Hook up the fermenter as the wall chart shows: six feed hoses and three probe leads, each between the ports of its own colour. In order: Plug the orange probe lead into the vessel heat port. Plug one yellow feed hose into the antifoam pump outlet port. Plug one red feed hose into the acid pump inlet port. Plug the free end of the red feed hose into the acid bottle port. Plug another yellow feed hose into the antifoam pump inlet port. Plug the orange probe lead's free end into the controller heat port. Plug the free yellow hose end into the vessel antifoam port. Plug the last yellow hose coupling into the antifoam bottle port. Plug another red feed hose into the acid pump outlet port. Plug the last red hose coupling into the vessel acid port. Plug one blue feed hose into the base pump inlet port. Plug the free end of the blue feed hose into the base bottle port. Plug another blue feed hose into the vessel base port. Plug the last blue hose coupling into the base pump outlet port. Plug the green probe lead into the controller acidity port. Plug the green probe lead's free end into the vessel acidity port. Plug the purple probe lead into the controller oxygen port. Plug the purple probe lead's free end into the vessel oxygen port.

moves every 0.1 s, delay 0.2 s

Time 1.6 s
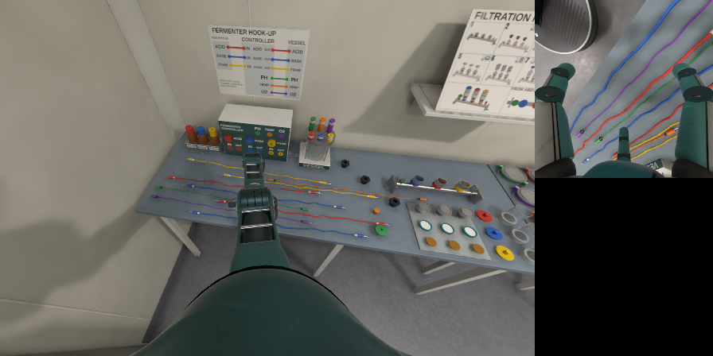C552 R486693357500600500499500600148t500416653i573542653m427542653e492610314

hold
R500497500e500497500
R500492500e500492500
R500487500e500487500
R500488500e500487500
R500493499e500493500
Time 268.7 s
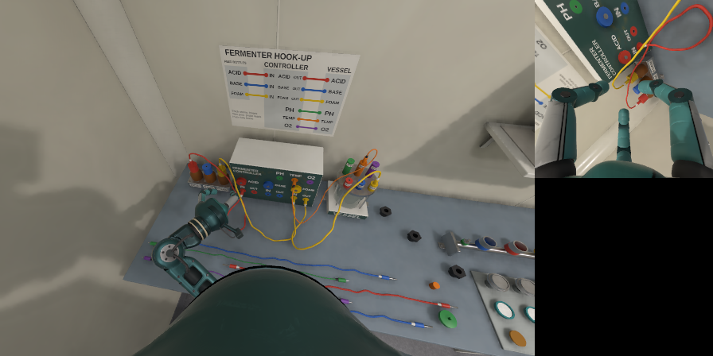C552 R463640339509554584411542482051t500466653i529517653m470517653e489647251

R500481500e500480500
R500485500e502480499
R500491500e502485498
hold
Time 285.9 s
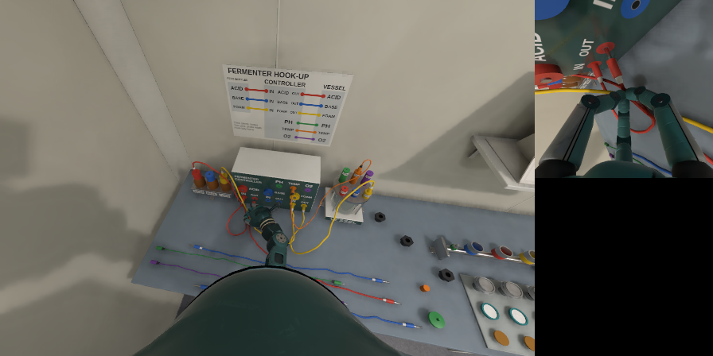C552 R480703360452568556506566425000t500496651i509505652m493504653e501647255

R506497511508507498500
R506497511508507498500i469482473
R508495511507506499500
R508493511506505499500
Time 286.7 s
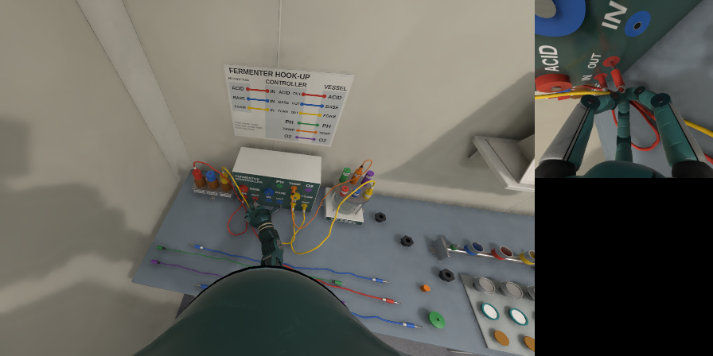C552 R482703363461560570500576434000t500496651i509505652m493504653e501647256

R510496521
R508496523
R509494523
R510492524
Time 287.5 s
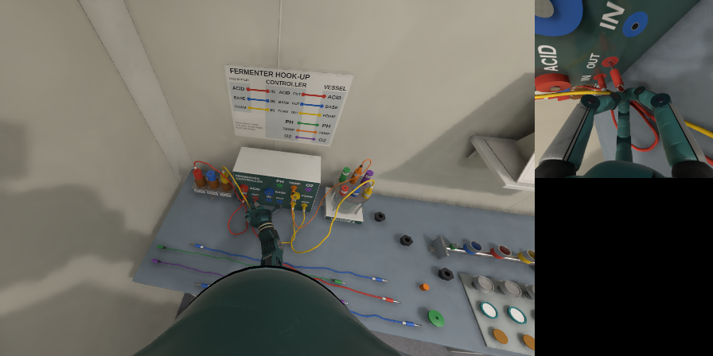C552 R483703365462560571499576435000t500497650i509505652m493504653e501647259

R501500501t500505495i485491489m514492488
R499501500t500489501i502501498m496502498
R501499501t500483502i508505500m489506500
R502496499501500500500t500481503i509505501m488507501
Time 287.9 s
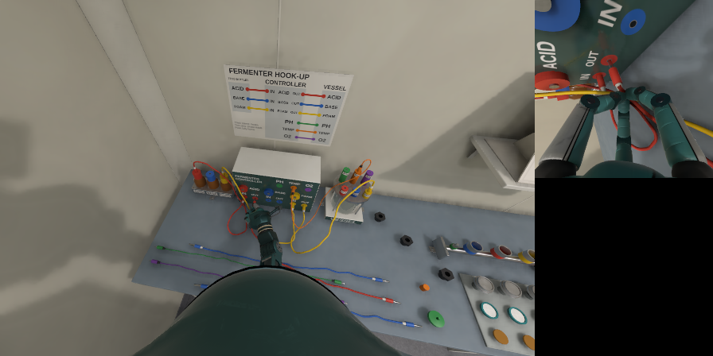C552 R482704362463559572499577436000t500496651i509505652m493504652e500647255

R503493498t500480505i510506503
R506491497t500485504i507504502m497502501
R509490493t500498501i501501501
R509488491t500504500
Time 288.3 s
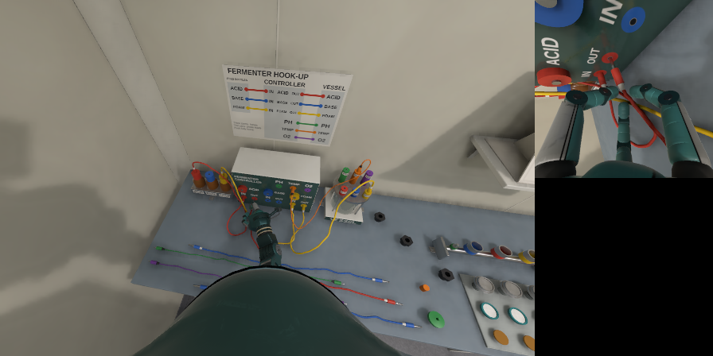C552 R481703361463559572499577437021t500482651i516509652m483510652e500647252

R507489489i498499500
R505493492t500503500
hold
hold
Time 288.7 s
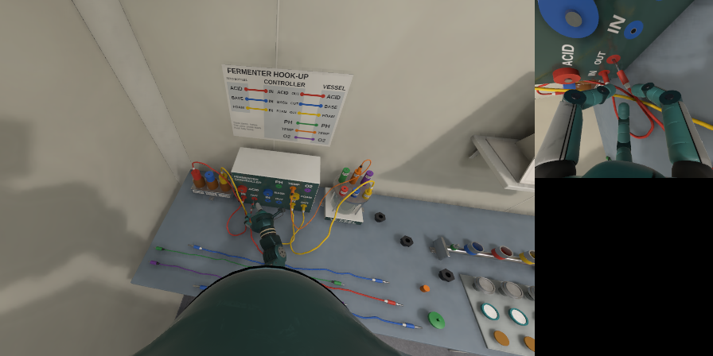C552 R485698356463559572499577437027t500478653i519511653m482511653e499648245

hold
hold
R502496491t500498500i501501500m498501500
R504492484t500493500i506504500m494504500
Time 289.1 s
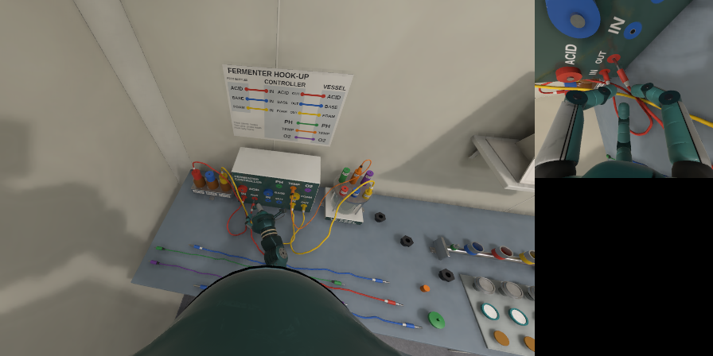C552 R486697356463559572499577437026t500479653i518511653m482511653e499648244

R503493488t500489500i510506500m490506500
hold
Rt500495499
hold
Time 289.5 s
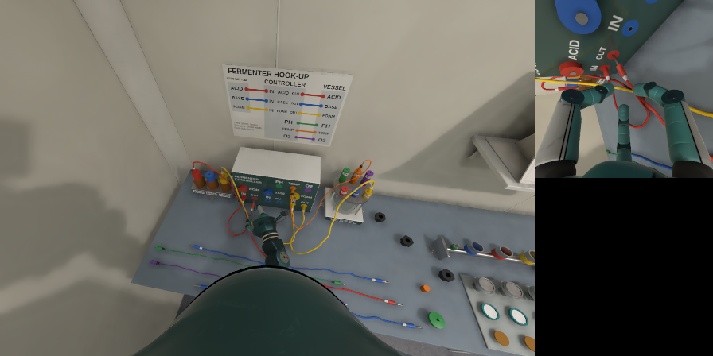C552 R487695352463559572499577437038t500472653i523513653m477513653e498648239

hold
hold
hold
hold
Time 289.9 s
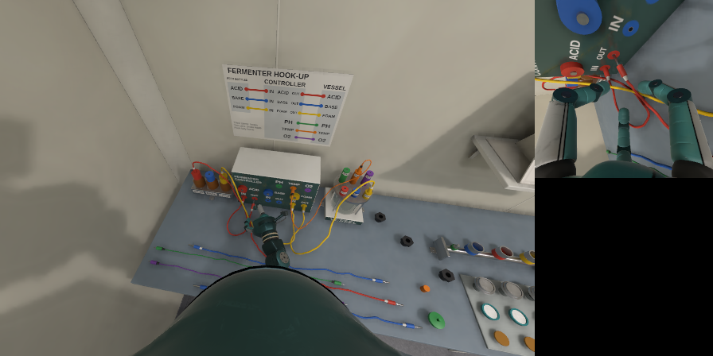C552 R487695351463559572499577437049t500468652i528516653m472516653e498648239

R499504504501493498500t500504501i495497500m505497500
R499508507501486495500
R499509509500484495500t500505500
R499509508500484495500t500507498i492495497m508496497
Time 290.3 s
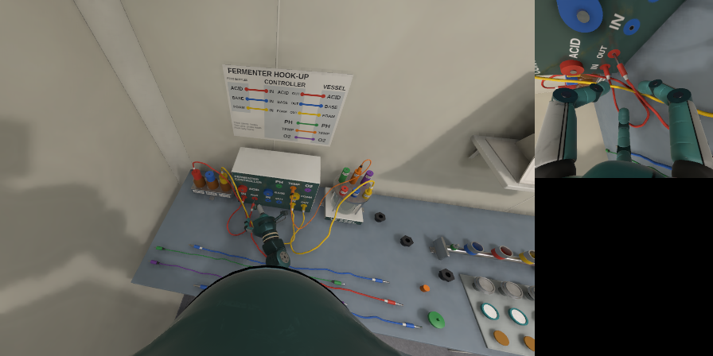C552 R486696352461558571503578437047t500468652i528516653m472516653e499648241

R499508506500486495500t500503500i498499500m502499500
R499508505500488496500t500508497i490494496m510494496
R498507506501489497500t500499501i501501501m499501501
R498507506501490497500
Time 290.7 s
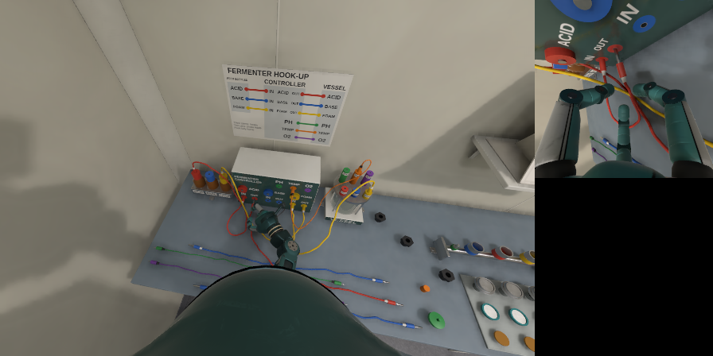C552 R485699355450562561523577441031t500476652i520512652m480512651e502647253

R496508507500494498500
R494508507499498499500t500499500
R494507506
R495505505
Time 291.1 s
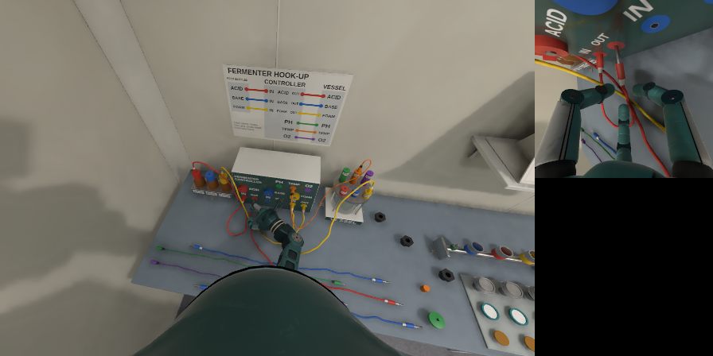C552 R484703357445563555534577446032t500475653i521512652m479512652e505645263

R497503502
hold
hold
R500500501t500503500i498499500m502499500
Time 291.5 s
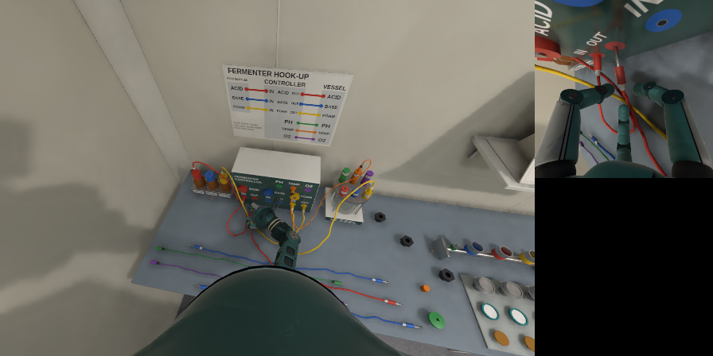C552 R482705359445564554534576445033t500475652i521512652m479512652e505644266

R499501501t500505500i496498500m504498500
Ri496497500
Rt500505500i496497500m504498500
Rt500505500i496497500m504498500
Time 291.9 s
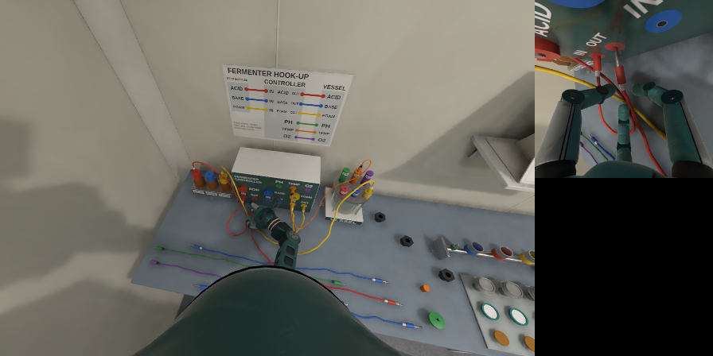C552 R482706360445564554534576445029t500478652i520511653m480511652e505644267

Rt500505500i496497500m504498500
Rt500505500i495497500m504498500
Rt500505500i495497500m504498500
Rt500505500i495497500m504497500
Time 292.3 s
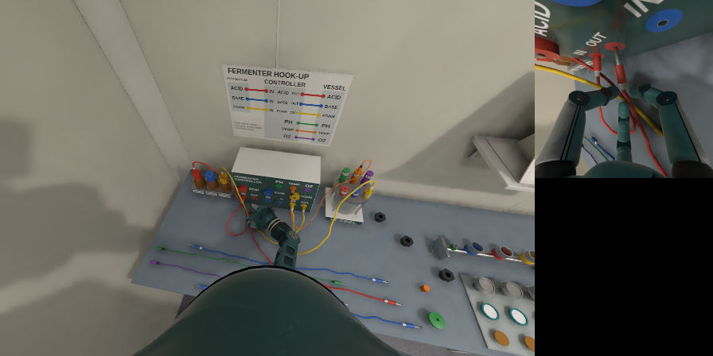C552 R482706360445564554534576445019t500483652i515509653m484509652e505644267

Rt500505500i495497500m505497500
Rt500505500i494497500m505497500
Rt500506499i493496499m506497499
Rt500508499i494497498m506496499
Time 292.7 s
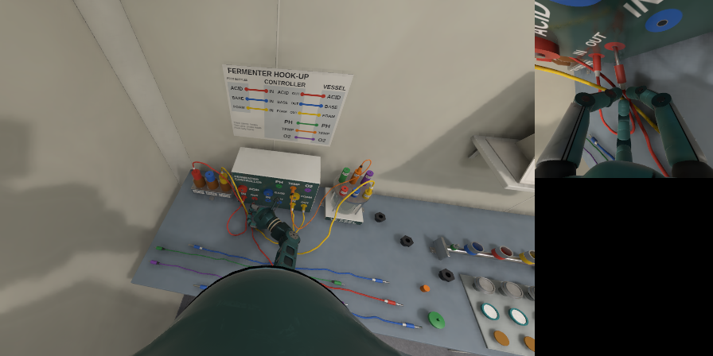C552 R482706360445564554534576445009t500488653i511506654m488507653e505644267

Rt500504498i497498497m506496499
Rm506496499
Rm506496499
Rt500508497i492495496m506496496
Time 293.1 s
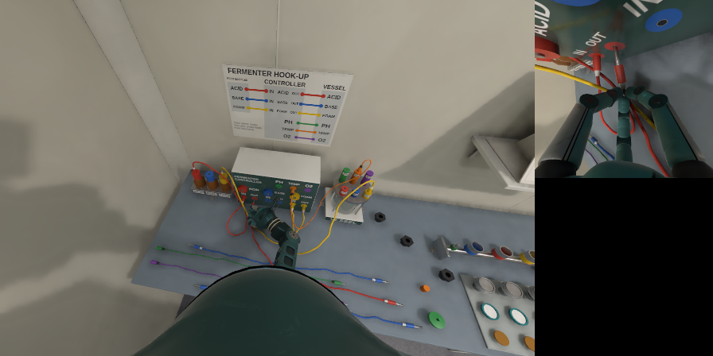C552 R482706360445564554534576445004t500490655i510506655m493504654e505644267

Rt500516492i482490489m516491488
Rt500523487i473485481m524486480
Rt500524485i471483478m527484477
hold
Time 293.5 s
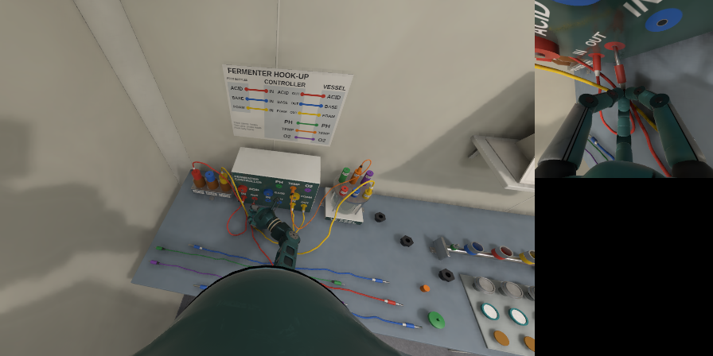C552 R482706360445564554534576445001t500491654i510506654m494503654e505644267

hold
R501498501502502500500
R501495501504504499500
R501493501505504499500
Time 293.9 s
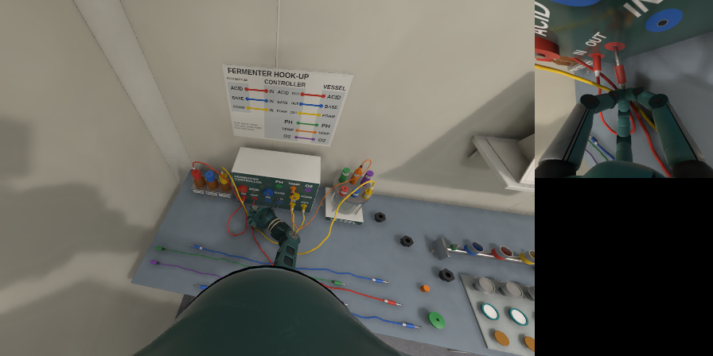C552 R482706360445564554534576445000t500494653i508505653m495503653e505644267

R502492502505504499500t500519488i475486481m524486481
R502493503505505499500t500521487i473485479m526485479
R502494503504504499500t500522486i472484478m527485478
hold
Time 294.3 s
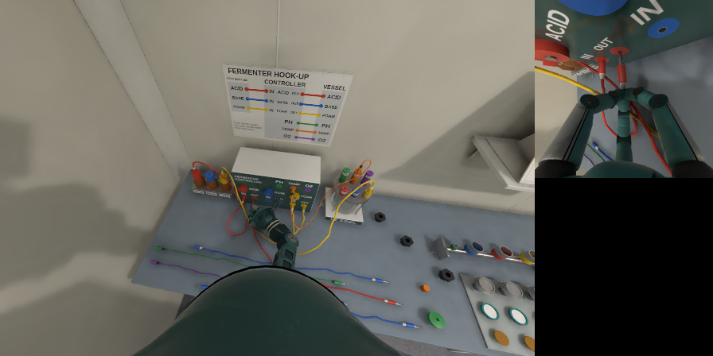C552 R482703360448561560532579448000t500493653i508505653m495503653e504645263

R501498502501501500500
hold
hold
R501499500
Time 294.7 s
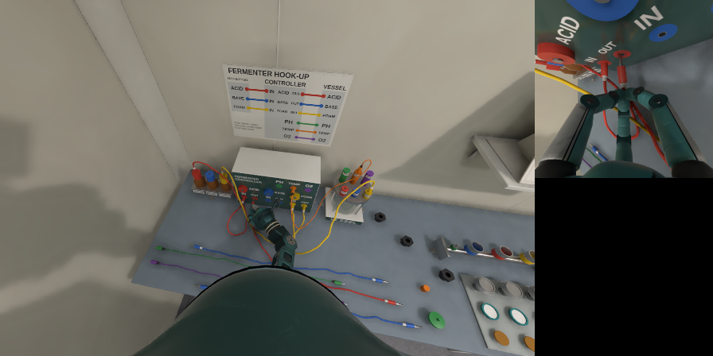C552 R483702360452559564531580449000t500494653i508504653m495503653e503646260

R500500498
R500502497
R500503497501500500500
hold
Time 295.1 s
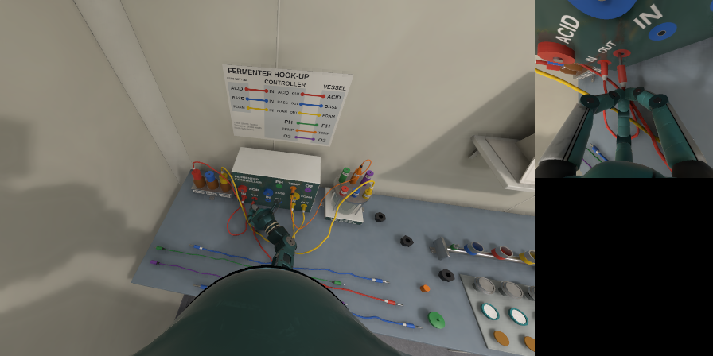C552 R483702360452559565531580449000t500494653i508504653m495503653e503646260

R501502498
hold
R500501498
Rt500524484i470483475m529483475
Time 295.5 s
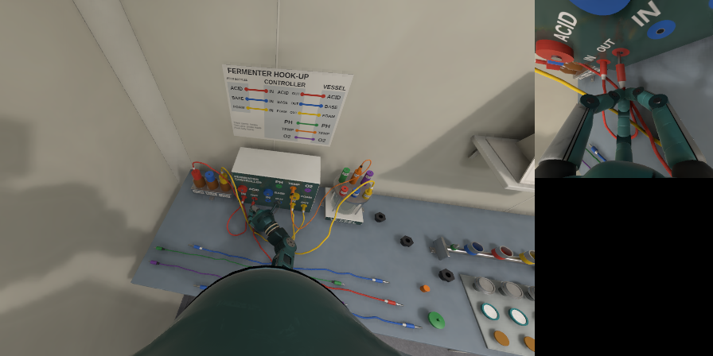C552 R483703359452558565531581450000t500493653i508504653m495503653e503646260

R500500495t500526482i468482472m531482472
R500500492m532482471
R499500491i468482472
R498501489
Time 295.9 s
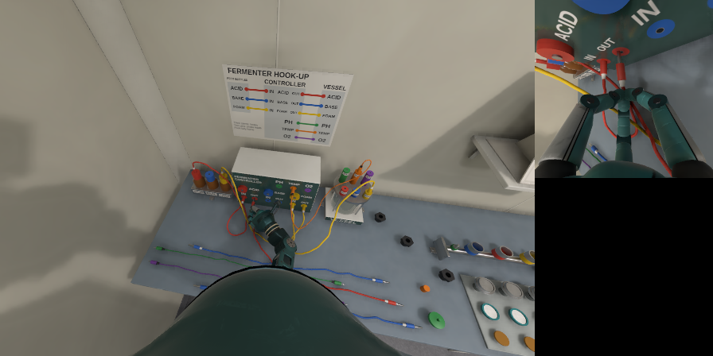C552 R483702358452558565531581450000t500494652i506504653m495503653e503646259

R497503487
R497503486
R497503487
Rt500526482
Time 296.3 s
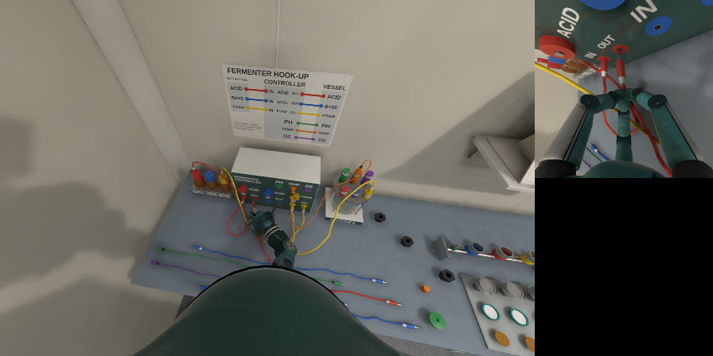C552 R483702356453558566531581451000t500494652i506504653m495503653e502647255

hold
hold
hold
hold
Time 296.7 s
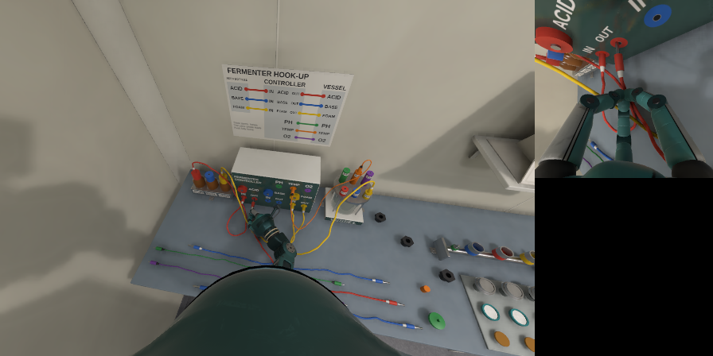C552 R482703354452559565531581450000t500494652i506503652m495503653e502647254

R499499502
R498497502t500530477i465480464m536479463
R500498499t500528478i466481466m535480465
R504499497t500523484i472484475m528484474
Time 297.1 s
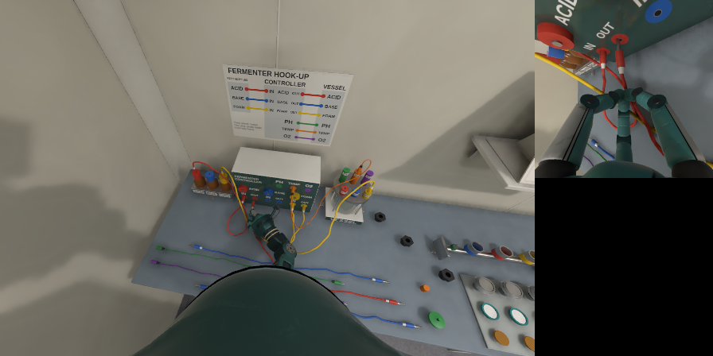C552 R482702354452559565531581450000t500494652i506503652m495503653e502647254

R504502497t500516489i480488483m521488482
R501506498t500510494i487493491m514492490
R497505500t500503497i496498496m505497496
R494502501t500501498i498499498m503499498
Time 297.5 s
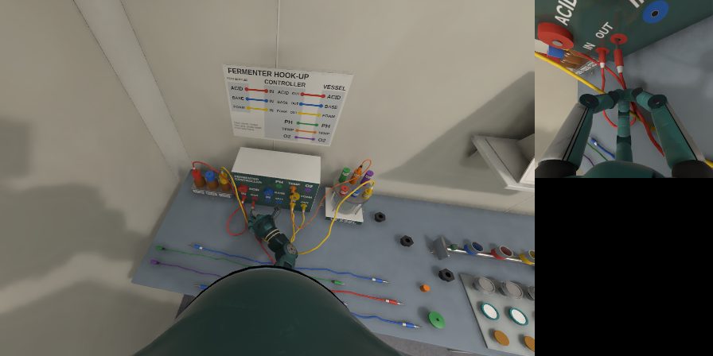C552 R483702353452559565531581450000t500494652i506503652m495503652e502647253

R497499500t500507496i491495494m510494494
R501497498t500520488i476486481m525486480
R502497498t500530478i465480465m536479464
Rt500531477i465480465m536479463
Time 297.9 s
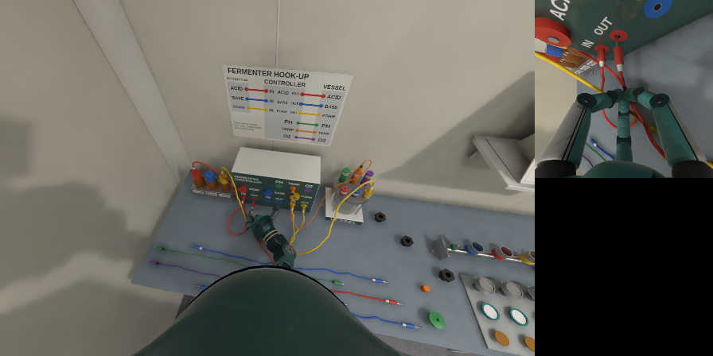C552 R482703353452559565531581450000t500492651i506504651m495503652e502647253

Rt500531477m536479463
hold
R500499500t500529478i466480466m535480464
R502492496t500519486i476486478m526485476
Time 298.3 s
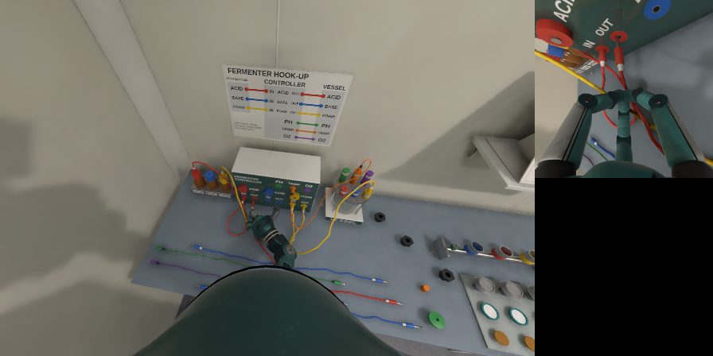C552 R482703353452559565531581450000t500494651i505503650m495503651e501647253

R504485493500500499500t500499496i497498494m504498493
R503484492502499495500t500485501i513508502m487508501
R501487494505498491500t500483502i515509503m485509502
R500488495506498489500t500487503
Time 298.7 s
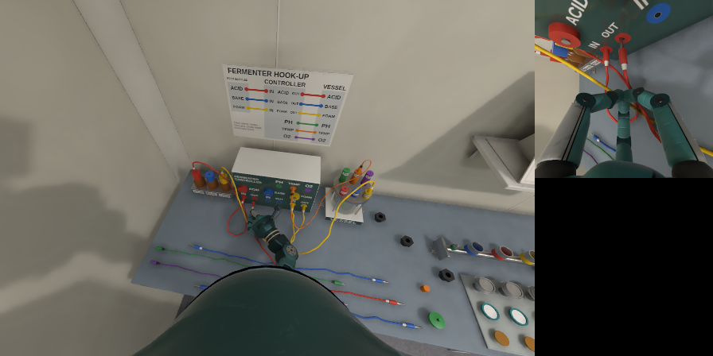C552 R483698351453559565532581450000t500492649i506504649m494504650e501648249

R500489496505498488500t500496501i506503501
R500492497505498488500i501501500m498501500
R499494497506498487500t500501500m501500500
R498495497507497486500t500501500
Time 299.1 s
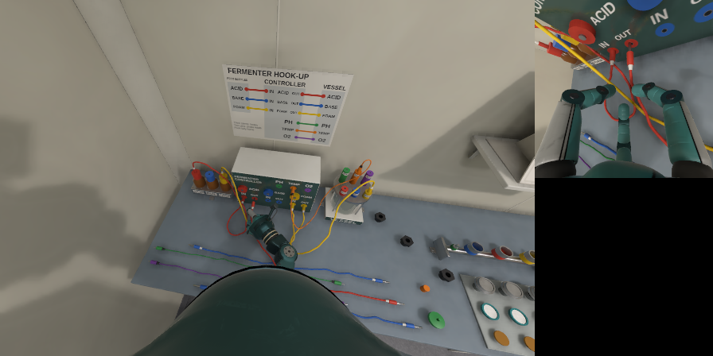C552 R484694349461562569548577458029t500477652i520511652m480512653e499648243

R499495498507497486500i499499500
R499496499506498486500t500501500
R498496498506498486500m501499500
R498496498507497486500
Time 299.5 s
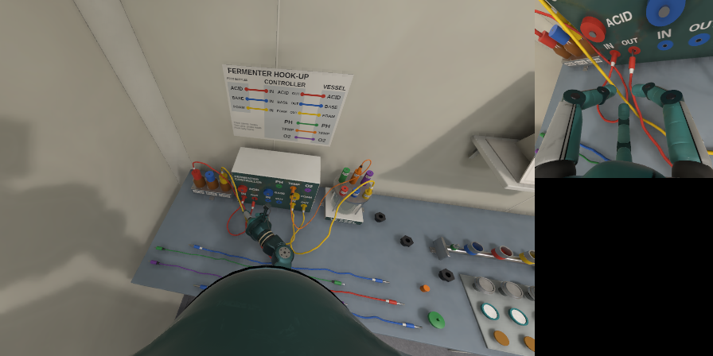C552 R483691348472562574565569467027t500478652i519511652m481511653e498648239

R498497499507497485500
R498499500507497485500t500501500i499499500
R499499500507497485500
R499498499506497485500
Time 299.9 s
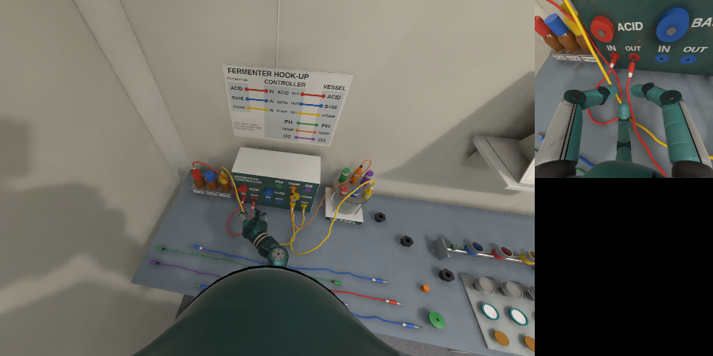C552 R483690348483559579580555476026t500479652i519511652m482511653e498647235

R498498499506497485500
R498500500507497485500
R498501501507497485500
R499501501507498484500
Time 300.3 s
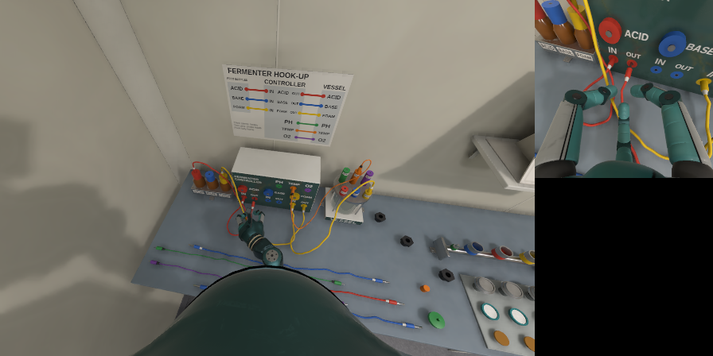C552 R482689347492554584592537485024t500480652i518510652m482511653e498647233

R499502501507498484500
R499502501507497485500
R499502501507497485500
R498502502506497485500
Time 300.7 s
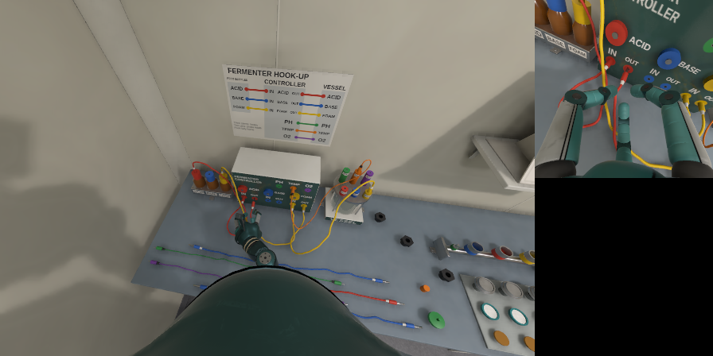C552 R482690348500546589598518491024t500480652i518510652m482510653e499647232

R499503502506498486500
R500504502506498487500
R499504502506497487500
R499504502506497486500
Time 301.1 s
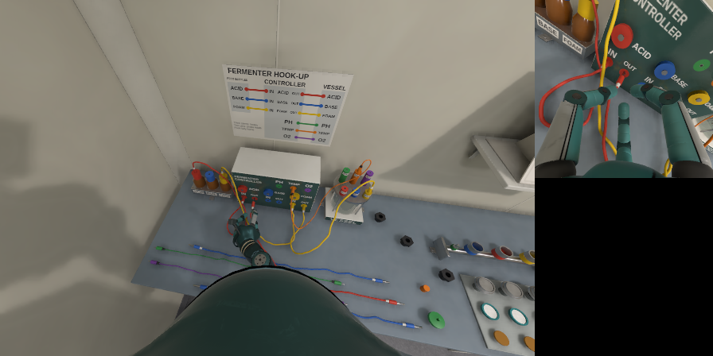C552 R482691349506535593600493496024t500480652i518510652m482510653e500647232

R500505502506498486500
R500506503506497485500
R500507505507497484500
R500508505507497484500
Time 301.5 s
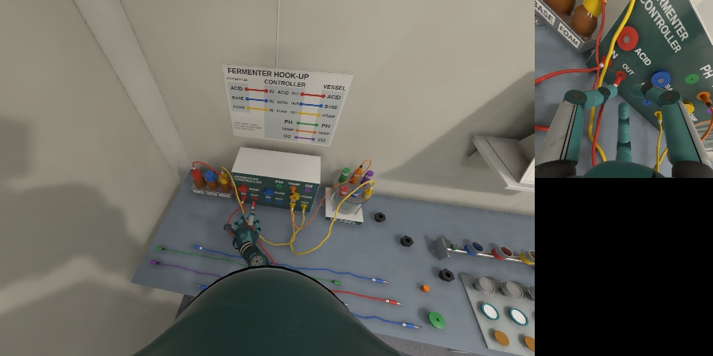C552 R482692350509524597596472498024t500480652i518510652m482510653e500647233

R500509506507498485500
R501512508504499491500
R501514510
R501513511
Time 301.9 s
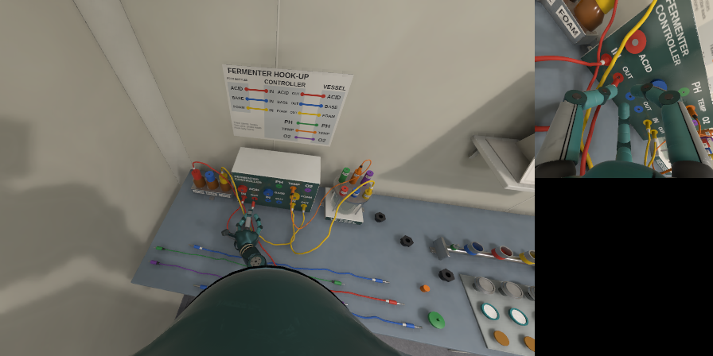C552 R482696353509512599587451497024t500480652i518510652m482510653e500648238

R501510511
R501505507
R500502502
hold
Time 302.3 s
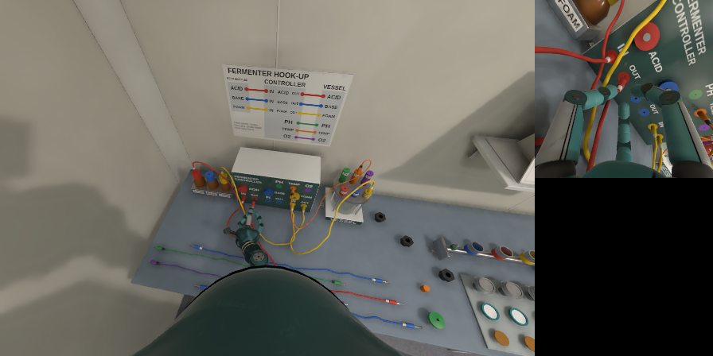C552 R482700357509511599587451497024t500480652i518510652m482510653e499648245

hold
R498503508500499499500
R497505516
R499504519
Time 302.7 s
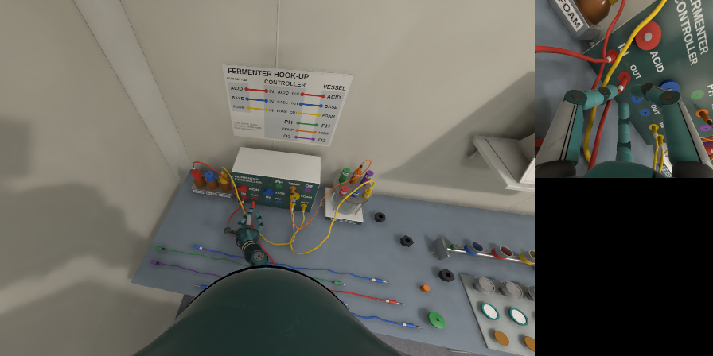C552 R482701358509512599587451498024t500480652i518510652m482510653e499648246

R502503517
R503501515t500499501
R502500512
R501500507
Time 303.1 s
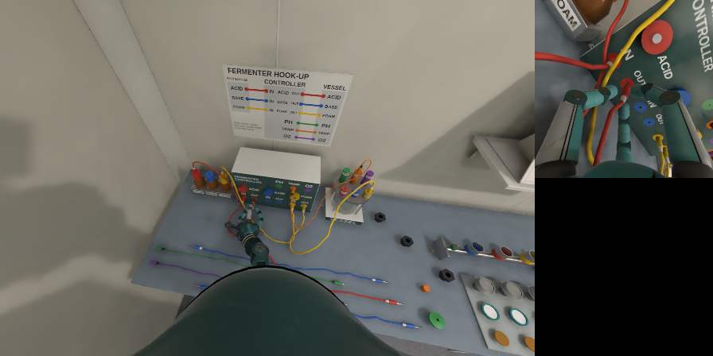C552 R482702364509511599587450498024t500480652i518510652m482510653e498647254

hold
R500500501
Rt500504500i498499501m503499500
Rt500506500i496498501m504497500
Rt500506500i496498500m505497500
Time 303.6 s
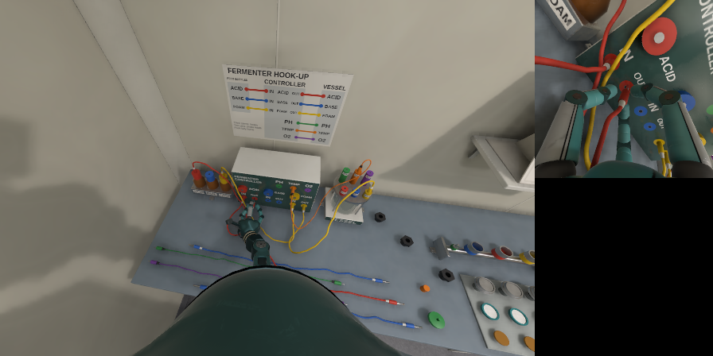C552 R483702368509511599587450498025t500479653i518510652m482510653e498646259

Rt500506500i495497500m505497500
Rt500506500i495497500m505497500
Rt500504500i495497500m501500500
Rt500503499i498499499m502499499
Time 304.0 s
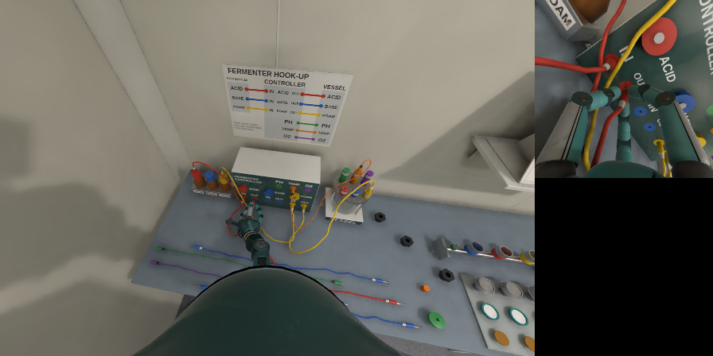C552 R483702368509512599587450498014t500486653i514508653m486508653e498646259

Rt500517491i481489488m520488488
Rt500527483i469482475m532481476
Rt500528482i468482474m534481473
Rt500530479i466480470m536479469
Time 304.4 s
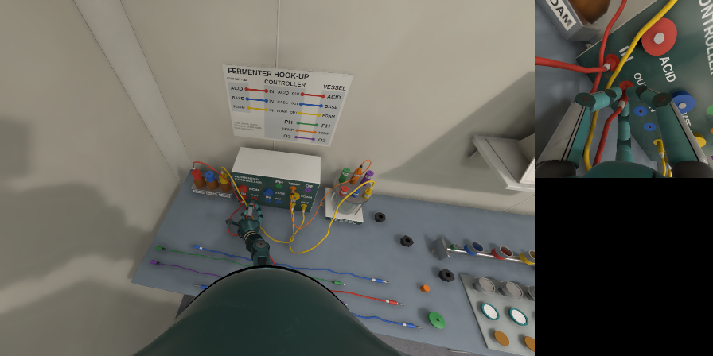C552 R483702368509512599587450498009t500488653i511506653m487507653e498646259

Rt500532476i463479465m539477464
Rt500533474i460477459m542476459
hold
Rt500527478
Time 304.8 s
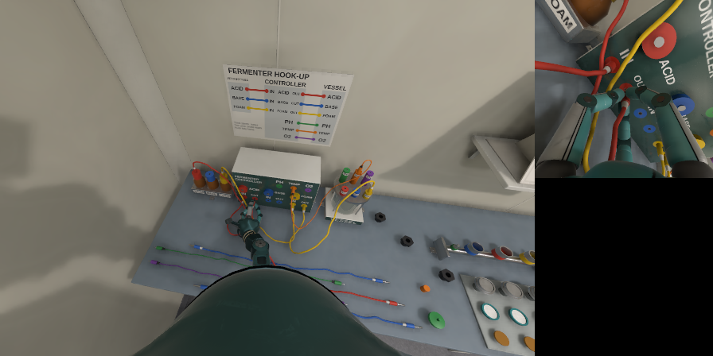C552 R482702369508511599586449499006t500492652i510506653m488507653e498646259

R508499497t500521483i463478461m537479462
hold
Rt500488506i497498501m502499501
hold
